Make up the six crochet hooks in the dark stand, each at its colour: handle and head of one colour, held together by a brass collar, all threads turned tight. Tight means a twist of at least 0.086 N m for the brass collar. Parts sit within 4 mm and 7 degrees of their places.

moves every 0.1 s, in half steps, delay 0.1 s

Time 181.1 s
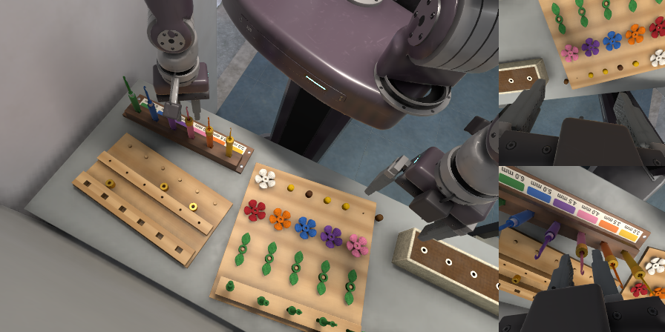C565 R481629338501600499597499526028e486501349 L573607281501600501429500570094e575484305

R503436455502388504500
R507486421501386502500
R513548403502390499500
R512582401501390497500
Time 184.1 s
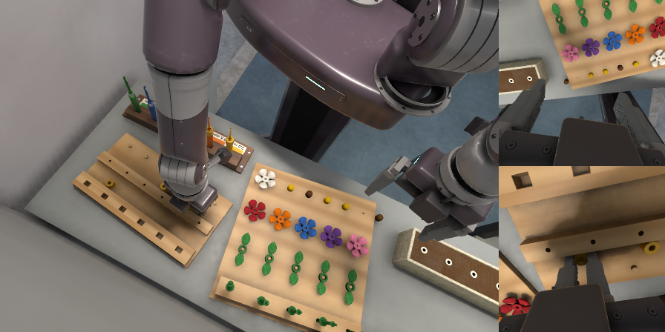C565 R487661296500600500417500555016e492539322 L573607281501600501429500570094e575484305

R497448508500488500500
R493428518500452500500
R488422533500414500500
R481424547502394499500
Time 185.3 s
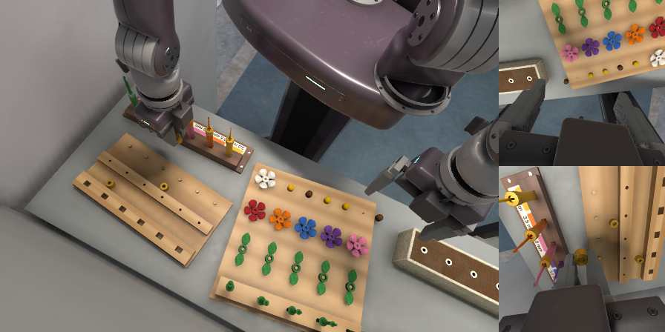C565 R475627326500600499467499406016e484502348 L573607282501600501429500570094e575484305

R470458578502388499500
R474474567500388500500
R481492552500396500500
R488500529502434499500
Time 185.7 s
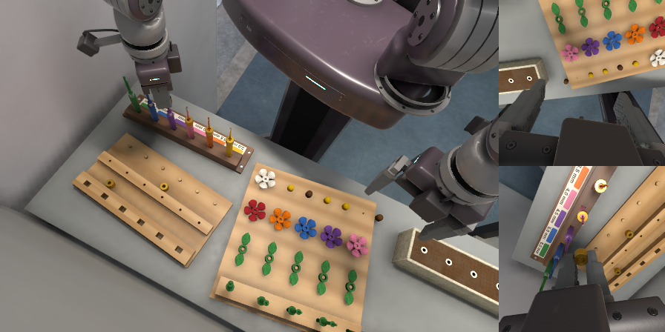C565 R469620341500600499545499411016e481497359 L573607282501600501429500570094e575484305

R497500512502474499500
hold
R501500502
hold
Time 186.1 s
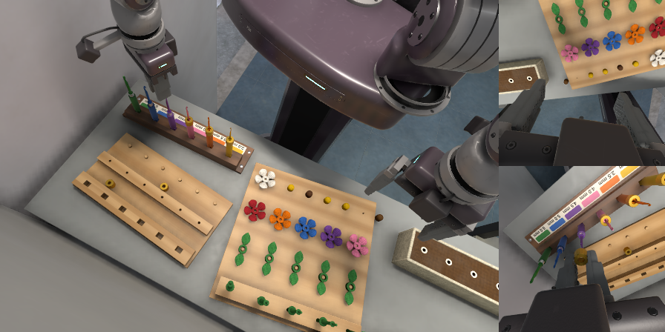C565 R468620343500600500562500421016e481497359 L573607282501600501429500570094e575484305

R501508502
R501516502500502500500e487512484
R501522502e484518483
R498524501e484520483
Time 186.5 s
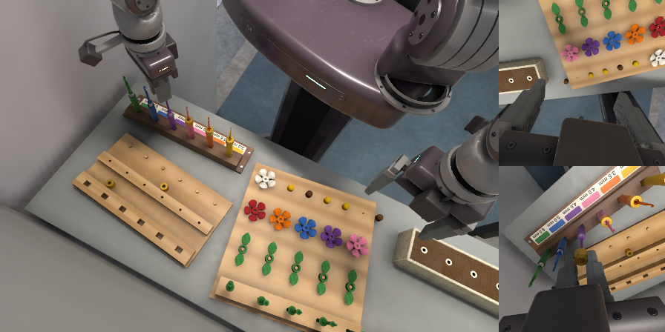C565 R468623343500600500561500421016e478499357 L573607282501600500429500570094e575484305

R501534502e484528478
R501544502e478538470
R501548502e478542470
R501544502e480540478
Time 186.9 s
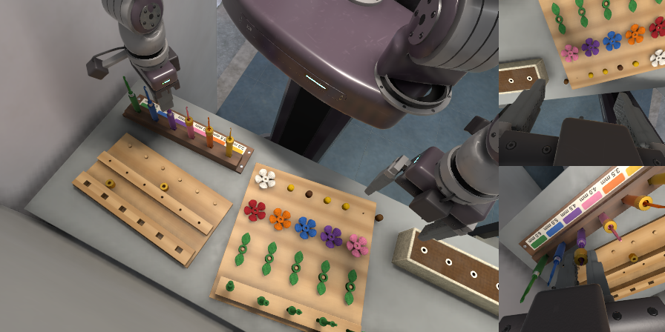C565 R468632343500600501561500421016e474506351 L573607282501600500429500570094e575484305

R501534502e492532491 Le500502504
R501522502498500501500e497524499 Le500500500
R501514502e501514502 Le498500496
R502510504e498510501
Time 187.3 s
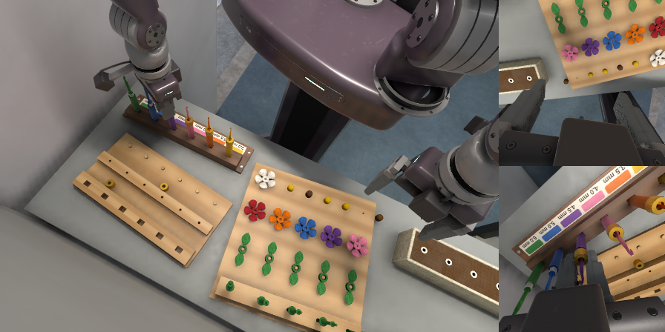C565 R468638343500600500561500421016e473512350 L573607282501600501429500570094e575484305

Re501506502
hold
R501504502
hold
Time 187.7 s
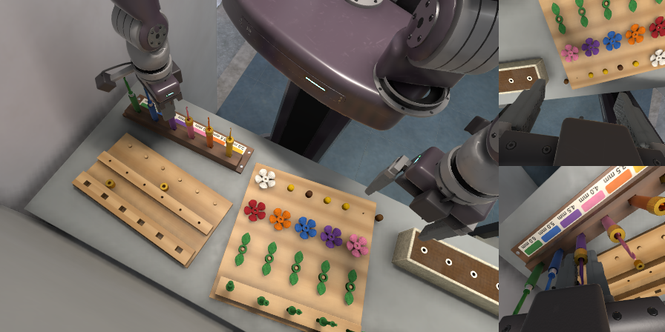C565 R468638343500600500561500421016e473512350 L573607282501600501429500570094e575484305

R501504502500508500500
R500504504500548500500e490502491 Le501500502
R499504507500592500500e487502490
R498504510500614500500e489502496
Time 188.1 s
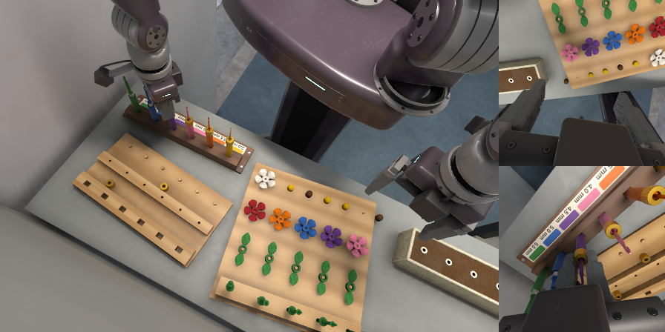C565 R468638343500600500532500405016e472512349 L573607282501600501429500570094e575484305

R500504511500620500500e496504502
R505504511500620500500e499504503
R505504511500620500500e498504501
R506504508502620499500e496504500
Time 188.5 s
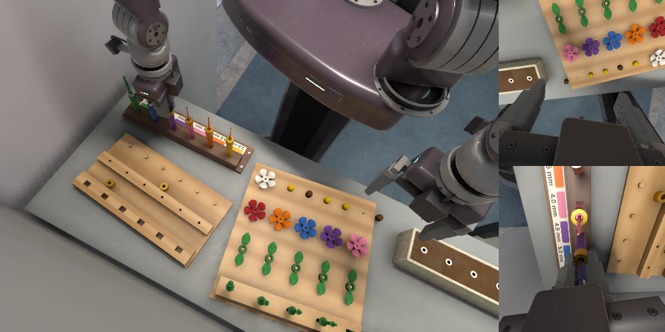C565 R468638345499600499450499413016e472512350 L573607282501600500429500570094e575484306

R508504508502622499500e507504506 Le499500498
R509504507500622500500e515506515 Le498500496
R509504505500620500500
R508504503502620499500
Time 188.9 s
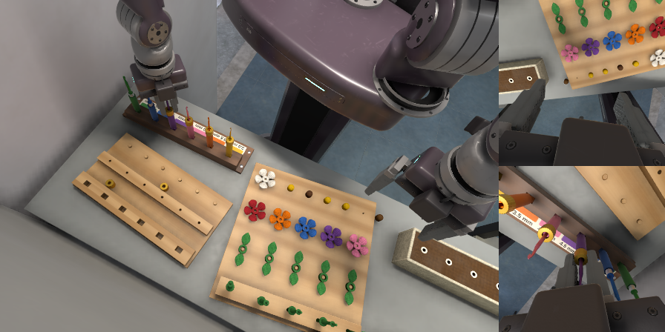C565 R469638346499600500402499482016e474512353 L573607282501600501429500570094e575484306

R509504501502622499500
R508504499500622500500
R508504499500620500500
R506504498500620500500
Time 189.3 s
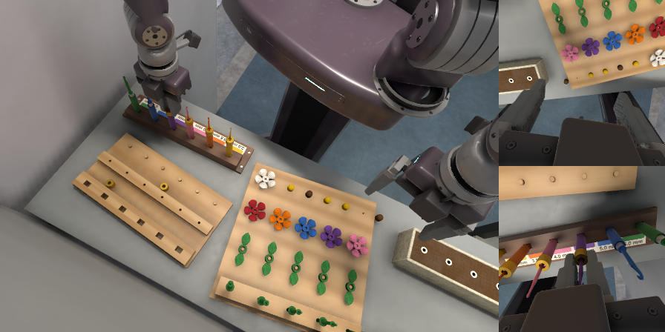C565 R471638345499600500422500563016e476512353 L573607282501600501429500570094e575484306

R505504496502620499500
R504504494502620499500
R502504495500620500500
R500504496500622500500
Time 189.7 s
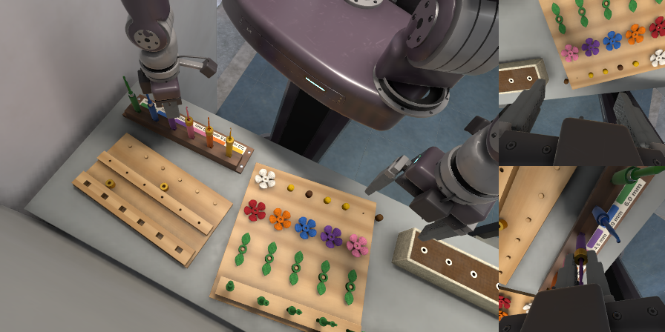C565 R471638344499600500497500600016e476512351 L573607282501600501429500570094e575484306

R498504494500622500500
R498504494500620500500
R496504495500620500500
R495504498500620500500
